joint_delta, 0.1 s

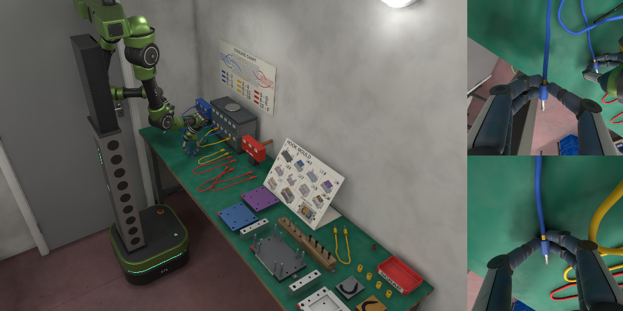R joints -22 3 69 25 -103 46, 354 -69 836, -3 -7 -100, 91 -41 0, 8, tips 0 -15 144, 12 9 145, -12 12 146. L joints -31 -30 121 23 -59 149, 263 58 977, -8 -3 -100, 55 -84 -2, 8, tips 0 11 142, 12 -13 145, -12 -14 145. Torso joints 832. Base. Camera -433 -1836 2150, 43 70 -57, 85 -53 -1

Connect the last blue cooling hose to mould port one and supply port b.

R498487526505491512492t500518492i500485494m500484493 L501491501506504490492t500479489i500517492m500520491 B500500500
